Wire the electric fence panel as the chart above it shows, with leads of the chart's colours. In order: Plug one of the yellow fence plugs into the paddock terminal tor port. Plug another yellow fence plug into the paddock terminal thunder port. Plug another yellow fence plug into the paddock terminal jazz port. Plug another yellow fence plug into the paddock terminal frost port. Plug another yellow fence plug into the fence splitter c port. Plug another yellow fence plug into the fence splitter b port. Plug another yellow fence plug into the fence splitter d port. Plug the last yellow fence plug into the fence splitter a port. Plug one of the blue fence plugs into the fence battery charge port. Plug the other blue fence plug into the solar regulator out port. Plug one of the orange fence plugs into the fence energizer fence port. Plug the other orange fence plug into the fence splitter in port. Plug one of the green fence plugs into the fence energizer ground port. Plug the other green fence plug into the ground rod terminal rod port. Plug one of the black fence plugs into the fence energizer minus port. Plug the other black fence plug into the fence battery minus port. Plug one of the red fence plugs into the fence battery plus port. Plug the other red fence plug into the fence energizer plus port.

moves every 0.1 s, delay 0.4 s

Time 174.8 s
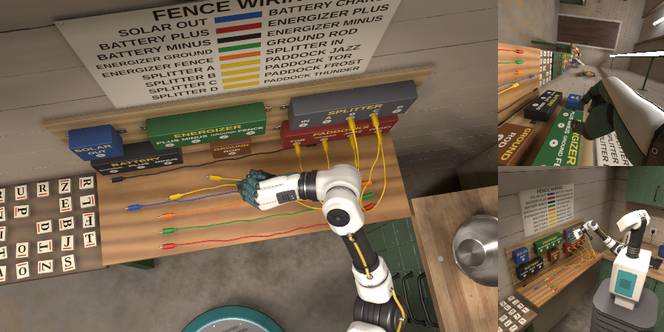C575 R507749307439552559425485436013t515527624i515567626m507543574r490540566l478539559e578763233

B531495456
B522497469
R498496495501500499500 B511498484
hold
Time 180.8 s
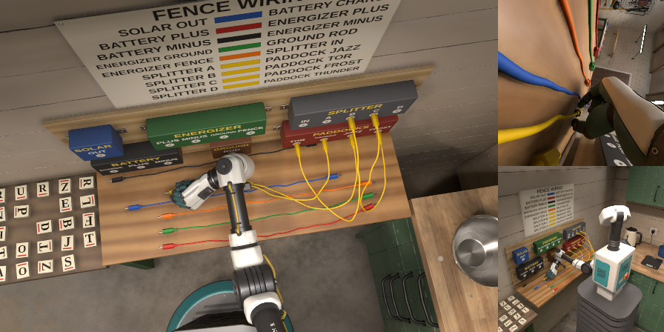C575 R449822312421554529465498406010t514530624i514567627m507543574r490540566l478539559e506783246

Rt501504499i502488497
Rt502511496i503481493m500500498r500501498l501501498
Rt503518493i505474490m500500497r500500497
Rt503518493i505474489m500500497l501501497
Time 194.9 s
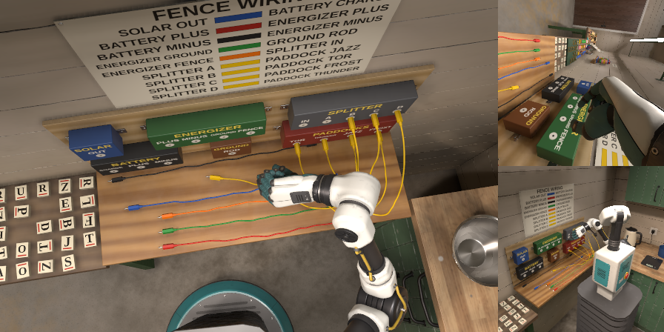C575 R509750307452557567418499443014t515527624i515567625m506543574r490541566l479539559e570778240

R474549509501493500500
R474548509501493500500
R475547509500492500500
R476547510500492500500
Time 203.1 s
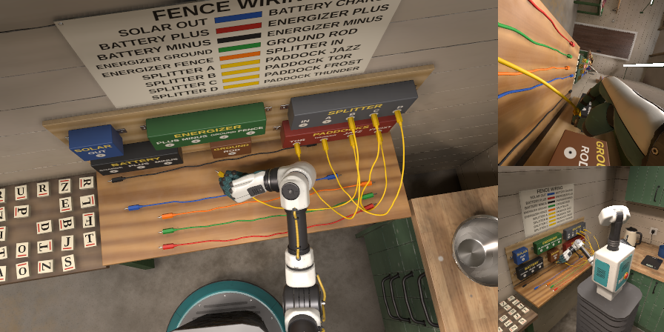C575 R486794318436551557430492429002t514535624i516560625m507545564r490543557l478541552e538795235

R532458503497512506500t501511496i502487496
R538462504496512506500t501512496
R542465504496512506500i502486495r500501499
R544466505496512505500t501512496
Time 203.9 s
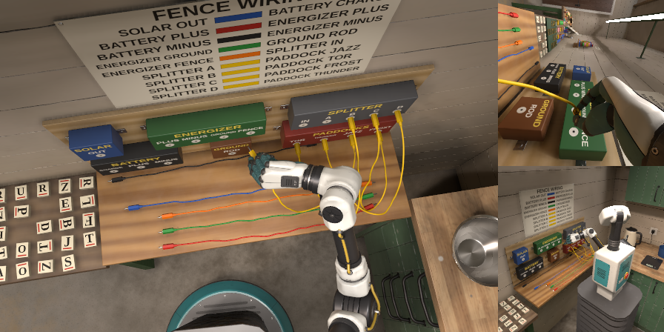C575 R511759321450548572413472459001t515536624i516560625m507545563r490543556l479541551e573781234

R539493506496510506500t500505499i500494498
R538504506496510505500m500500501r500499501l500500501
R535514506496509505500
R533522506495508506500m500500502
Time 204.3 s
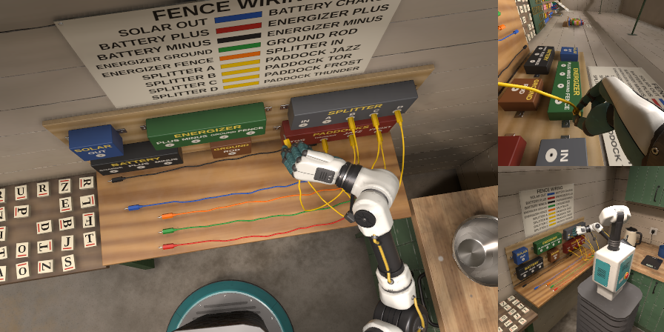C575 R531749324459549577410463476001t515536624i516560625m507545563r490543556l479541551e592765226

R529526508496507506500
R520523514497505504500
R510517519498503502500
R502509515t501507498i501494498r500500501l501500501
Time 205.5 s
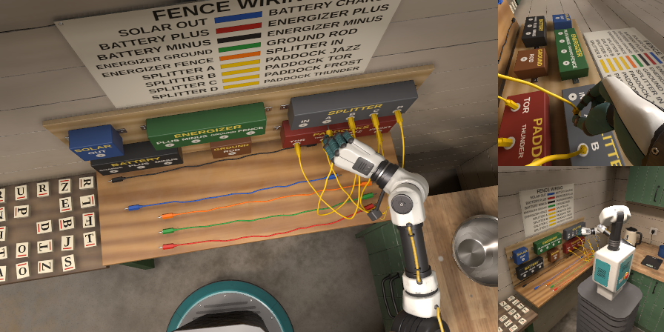C575 R553762334467552579413450497002t515536624i516560625m507545565r490543558l479541553e596762221

hold
hold
hold
hold
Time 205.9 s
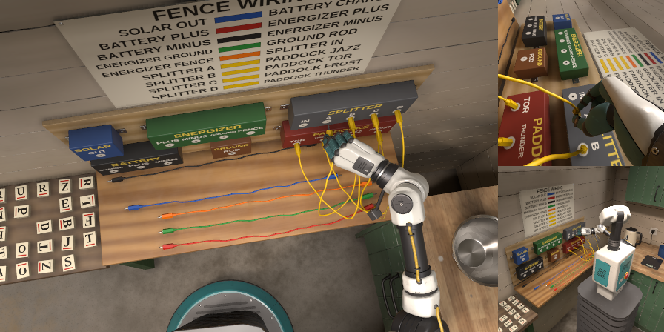C575 R553762334467552579413450497002t515535624i516560625m507545565r490543558l479541553e596762222

hold
R498498500499500500500
R499498502497498500500
R499498505495497499500
R498498506496498499500
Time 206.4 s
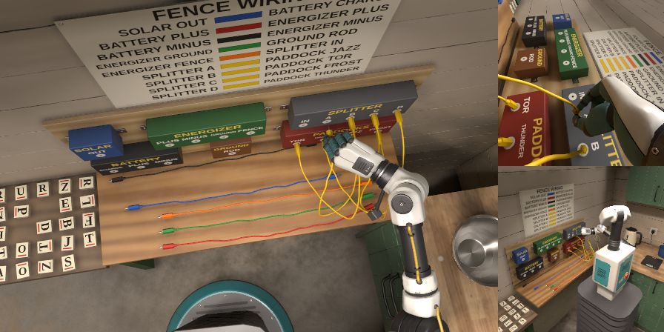C575 R553762334467552579413450497002t515535624i516560625m507545565r490543558l479541553e596762222

R497499505
R498499504
R498498503
R498498503
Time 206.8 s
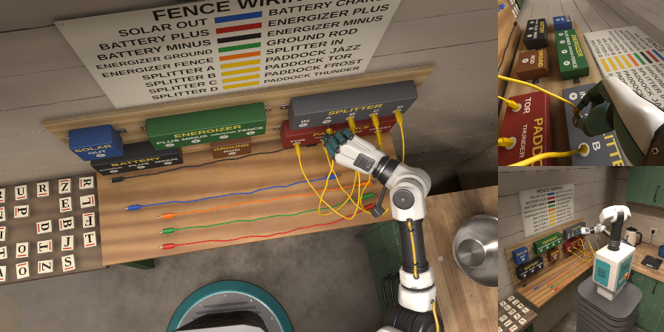C575 R552762336465557575413451497002t515535624i516560625m507545565r490543558l479541553e593764226

R498498503
R498498503
R498498503
Rt500507498i501494498
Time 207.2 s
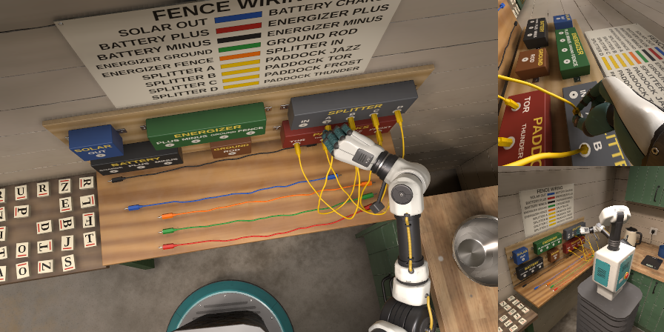C575 R552762338465557575413451497002t515535624i516560625m507545565r490543558l479541553e591766228

R499499502t500509498i501492498m500500499r499500499l500500499
Rt500510497i501491497m500500498r499500498
Rt500512497i502490497
Rt500512496i502488496r500501499
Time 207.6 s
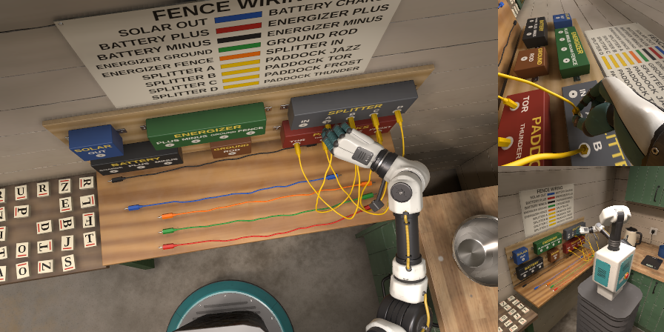C575 R552762338465557575413451497002t515536624i516560625m507545565r490543558l479541553e590766230

Rt501513496l500501499
Ri502487496
Rr500500499
hold
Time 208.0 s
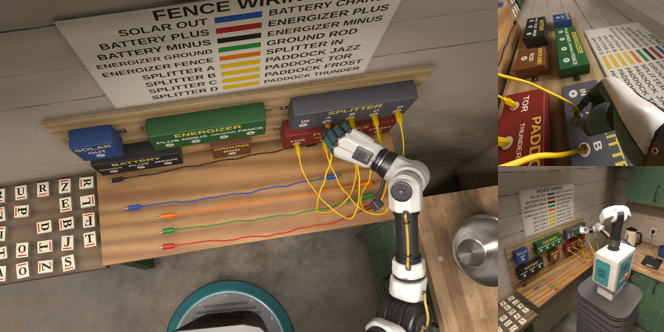C575 R552762339465557575413451497001t515537624i516560625m507545563r490543557l478541552e589766230

R498499501t501516494i502484494
R498498504t503527487i504473487m500500501r500500501l501499501
R497498508t504534482i506467482
R497499510m500501500
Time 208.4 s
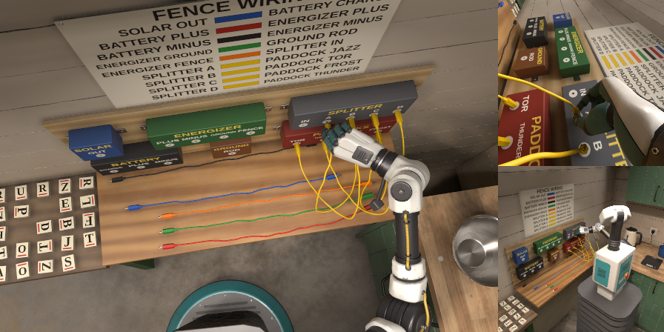C575 R552762339465557575413451497000t515537624i517560625m507545563r490543556l478542551e589766230

R496500511r500500499
R496501512t505531483l500501499
R496502512
hold
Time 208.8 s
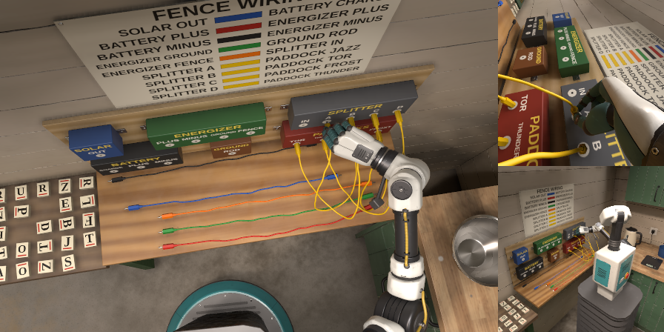C575 R552762340465557574413451497000t514540623i517557624m507545564r490543557l479541552e587767232

hold
hold
hold
hold
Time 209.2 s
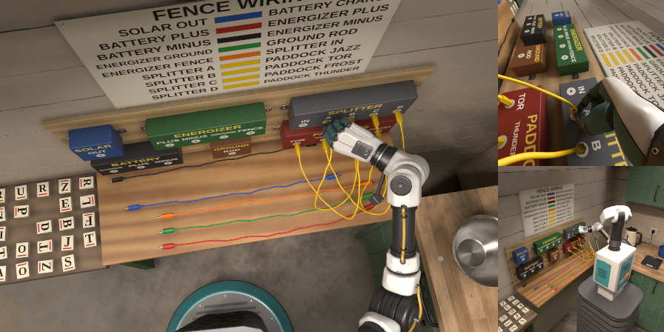C575 R551761342465557575413451496000t510544621i517552622m507545563r490543556l478542551e585768235

R498504503t509525488i504477488m500500499
R499504501t508518493i503484493
R499504499t508513496i502488496
R499504498t508509497i501491497
R499504498t508507498i501493498
R499504497t508505499i501495498
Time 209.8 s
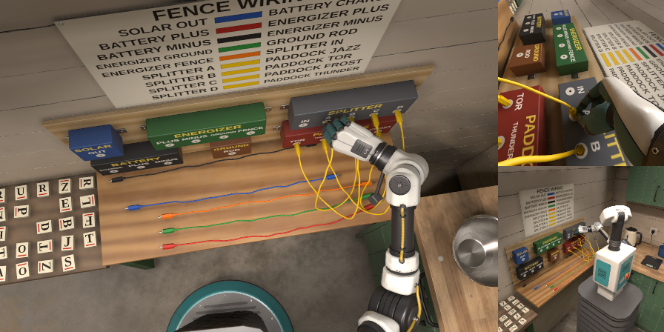C575 R551761342466557575413451497000t510544621i517552623m507545563r490543556l478542551e586767234

Rt508504499i501495498
Rt508503499i501496498
Rt507502500
Rt507501500i500496499
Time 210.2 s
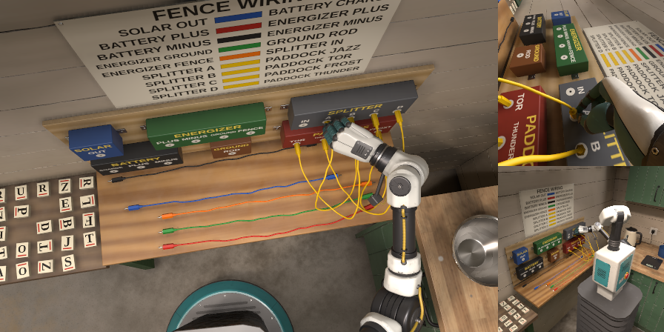C575 R551761341465556575413451497000t510544622i517554624m507545562r490543556l478542551e587767233

Ri500496499
Rm500500501
Rt505501500
Rt502500500i500499499m499500500
R498503500t500499500i500501500m500500499
Rt500497500i499503500
Rt501494501i499505500
Rt504484503i499511501m500499505r500498504l500498504
R500500498t507480504i499511501m500497506r500499504l500499503
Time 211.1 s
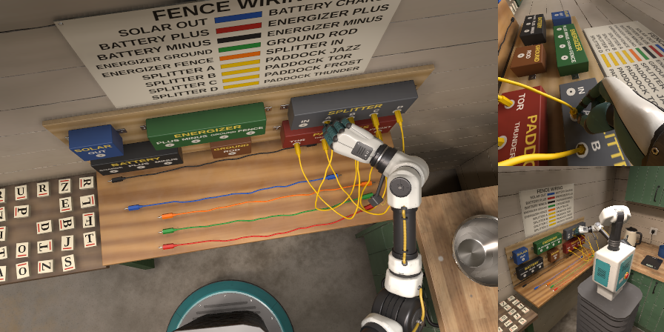C575 R551761341465556575413451497000t509544621i516556624m506545563r490543556l478542551e587767233

R502494487500499500500t510478504i500506501m499500506r500498507l501498506
R500486475501498499500t506489501i500501500m499500503l500500503
R486484467502494498500t501500500m500500502r500500504l500500503
R469485465503490498500m500500502r500500502l500500502
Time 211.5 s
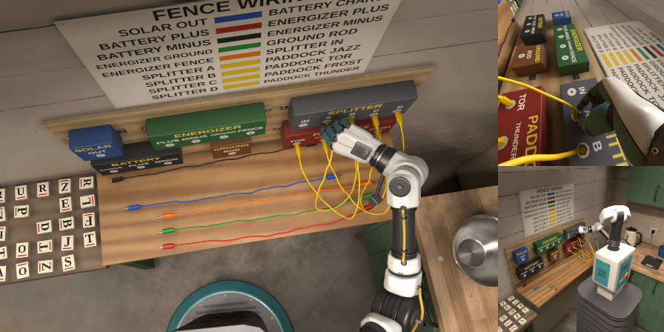C575 R552762341465557575413451497011t513529624i515567625m507543567r490542559l478541554e587767232

R459487467504488497500t499504500m500500502r500500502
R455488467505488497500m500500502
R454489468504487497500m500500502r500500502l500500501
R453488467504487497500m500500502
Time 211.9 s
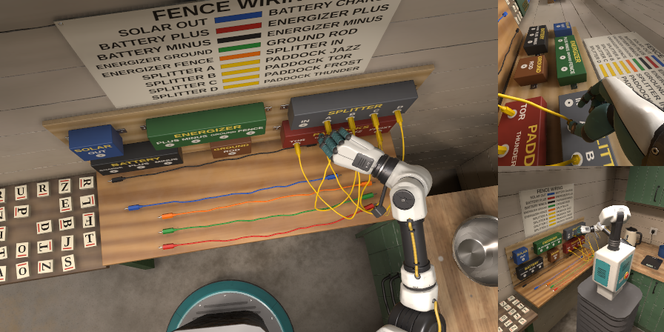C575 R547757329461556573412453489016t516524624i515567625m507543569r490541564l478540557e596761224

R453488468505487497500m500500502
R456489470505488497500m500500502l501499501
R472492481503492498500m500500502
R489497492
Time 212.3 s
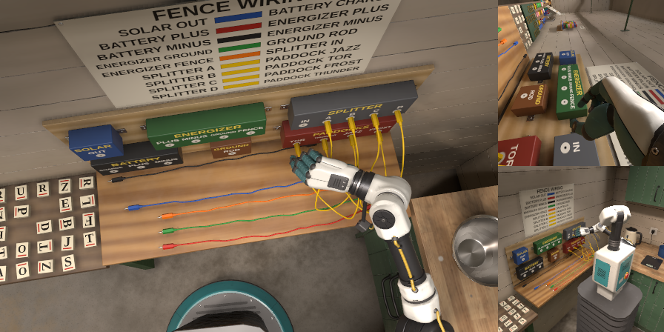C575 R526752313449553568414459468014t516526624i515567625m506543572r490541566l478540559e598760221

R498499499
hold
hold
hold
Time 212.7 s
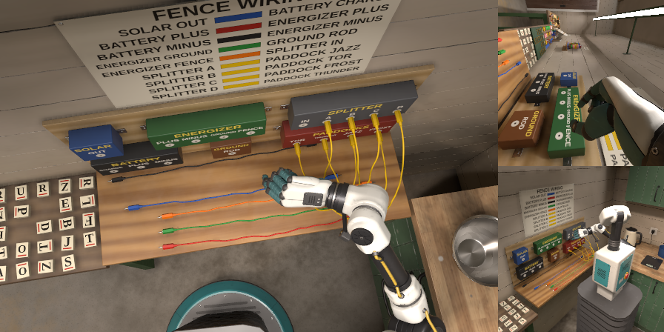C575 R516749306444551566417463459014t516526624i515567625m507543574r490541566l479539560e595763222

hold
hold
R498499500
R497499500
hold
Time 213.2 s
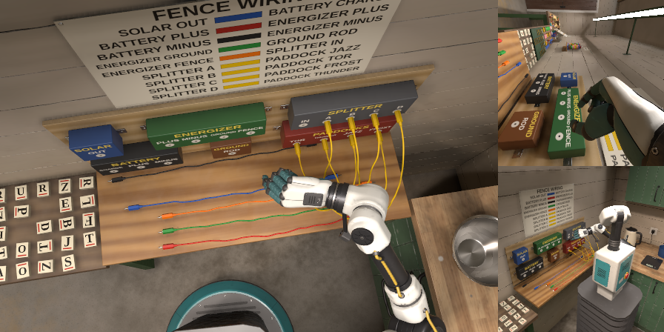C575 R516750306444551565417462459014t516526624i515567625m506543574r490541566l479539560e595763222

hold
hold
B499503502
B496510506
B492521513
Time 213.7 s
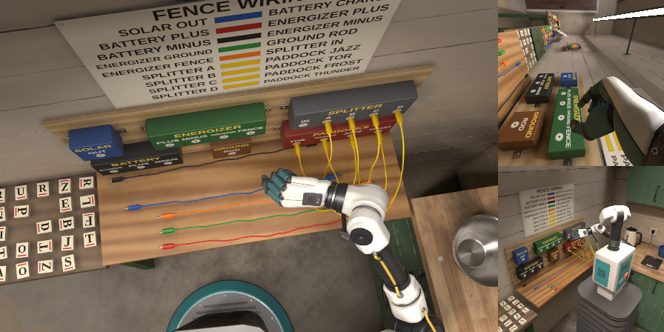C575 R516750307444551565417462459014t516526624i515567625m506543574r490541566l479539560e595764223

B488531520
B485540525
B482546528
B481549531
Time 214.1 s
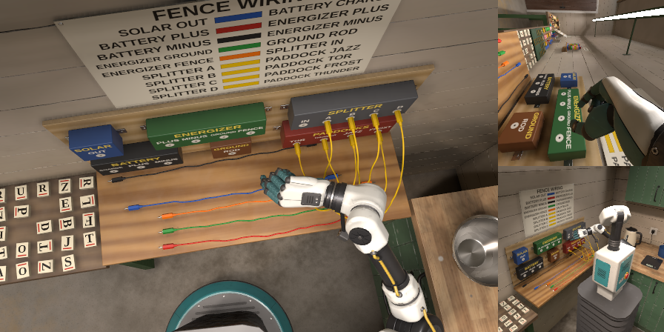C575 R511750306443551564418462457014t516526624i515567625m506543574r490541566l479539560e590764223

B481549531
B481547530
B483542526
B486535523
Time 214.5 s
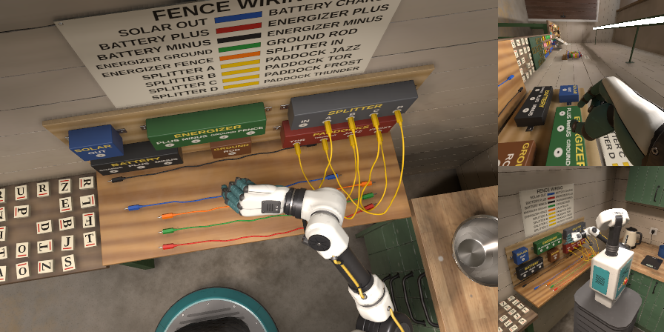C575 R485750298439551560421462451014t516526624i515567625m506543574r490541566l479539560e568764222

B490526517
B494516511
hold
hold
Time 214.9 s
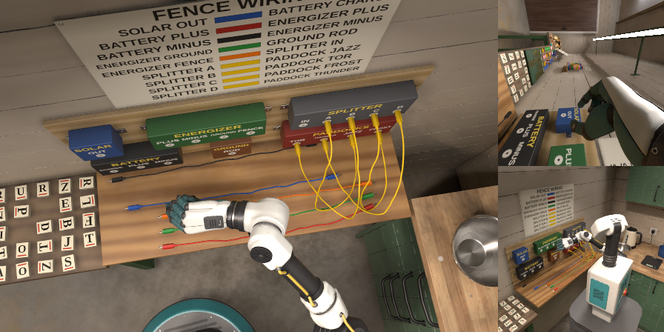C575 R455749286433551554426463444014t516526624i515567625m506543574r490541566l479539560e548763218

hold
hold
hold
hold
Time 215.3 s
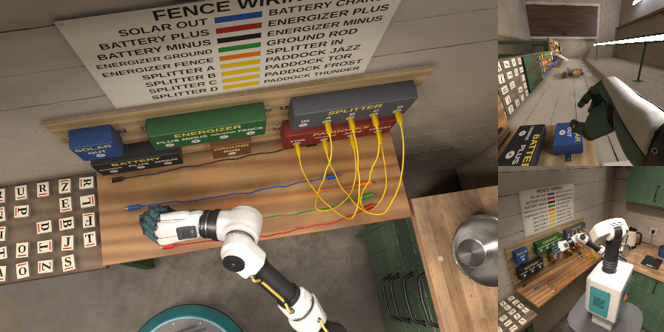C575 R449749284432551553427463443014t516526624i515567625m506543574r490541566l479539560e544763218

hold
hold
hold
R491517504503494498500t500501500i500499500
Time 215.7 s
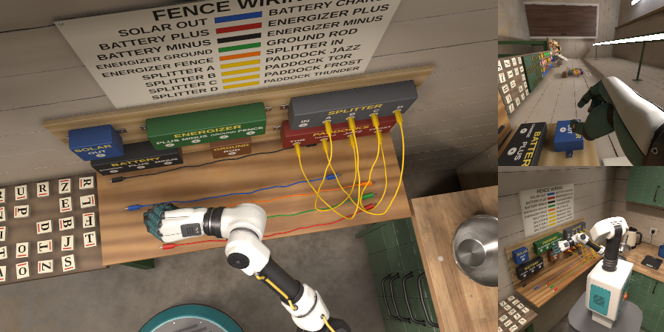C575 R450750284432551553427462443014t516526624i515567625m506543574r490541566l479539560e543764218

R481535508507487496500t500506499i501495499m500500499r500500498l500500499
R475544510508484495500t500502500i500498500m499500500r500500499l500500499
R475544511508484494500t500506499i500494499m500500498r500500498l500500498
R477544510508485494500t499498501i499502501m500500501r500500501l500500501
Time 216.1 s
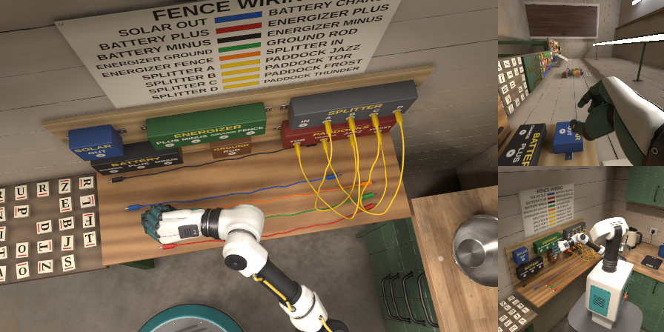C575 R449750284432551553427463442014t516526624i515567625m506543574r490541566l479539560e540767219

R478543509508485494500
R479544508508485494500
R478543508507484494500i500501500
R479543509507485494500
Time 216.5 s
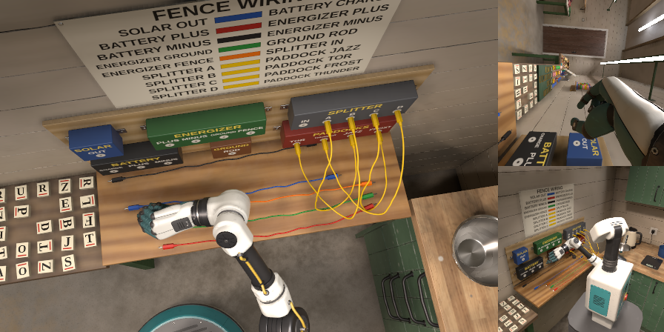C575 R438771289424550541442477422007t516531624i516563625m506543573r490541565l479539558e515784224

R479543511508486495500
R480542511507487495500
R482540512506489495500
R488538516504493497500
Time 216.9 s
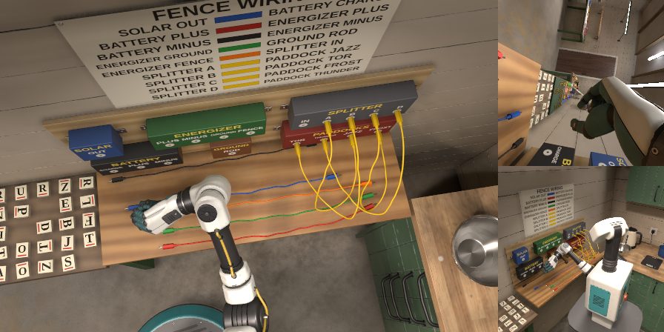C575 R430788291420552530458488410012t515528625i515566626m506543574r490541566l479539560e494787229

R493534517502497498500
R498521511
hold
hold
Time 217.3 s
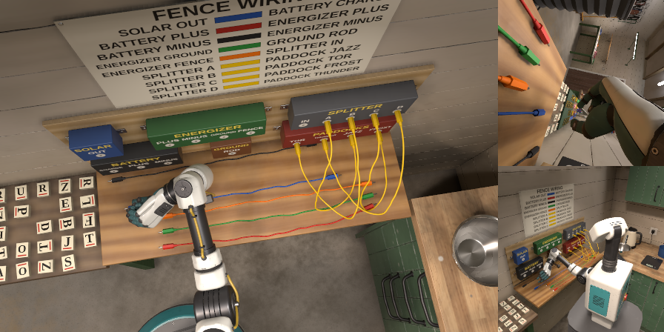C575 R422806296418554520475498403012t515528625i515566626m506543574r490541566l479539560e479781235

hold
R499498499
hold
hold
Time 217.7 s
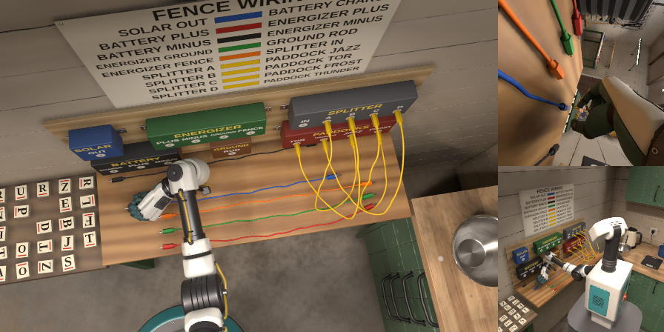C575 R421814301418554519476499403012t515528625i515566626m506543574r490541566l479539560e476777238

hold
hold
R501498498
R501498497
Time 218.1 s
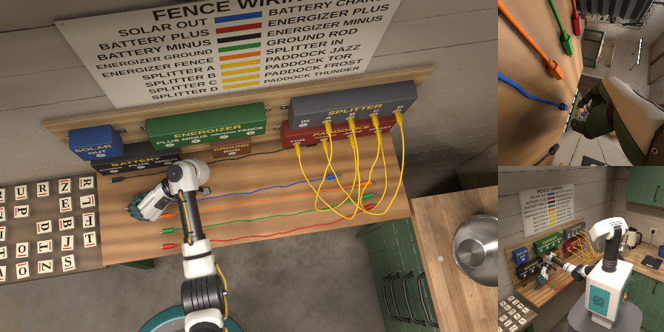C575 R421814301419555520476499403012t515528625i515566626m506543574r490541566l479539560e476777238

hold
hold
hold
R500506499
R500513499
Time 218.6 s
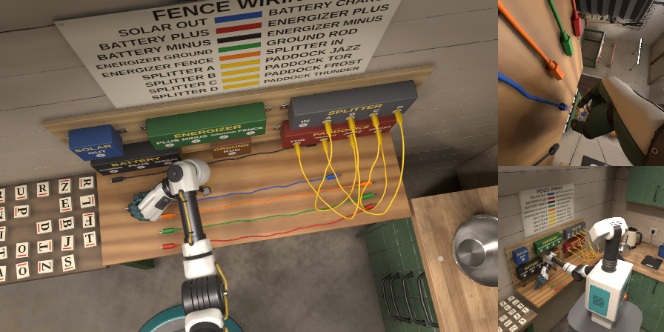C575 R421814300419555520476499403012t515528625i515566626m506543574r490541566l479539560e477778238

R499516498
R499513498
R499512499
R500511499
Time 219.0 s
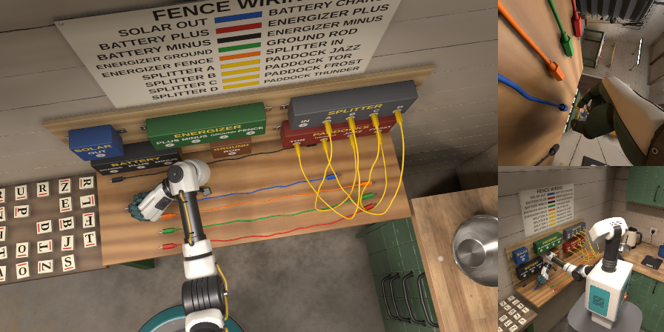C575 R422816300419555520476499403012t515528625i515566626m506543574r490541566l479539560e476777238

hold
R500503498
Rt501507500i501494500
hold
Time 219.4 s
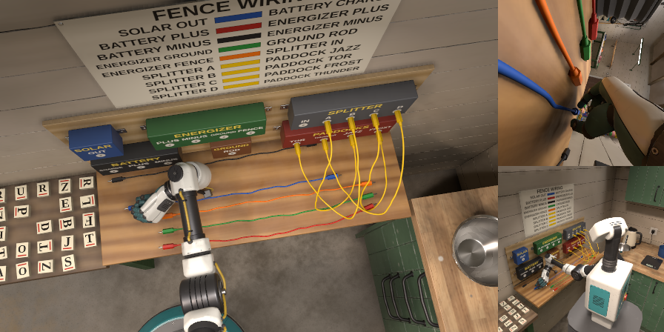C575 R421822300418554520476499403012t514528625i515566626m506543574r490541566l479539560e475775240

Ri501494500
Rt501507499i501492499
Ri501491499
Rt501501500i501494499
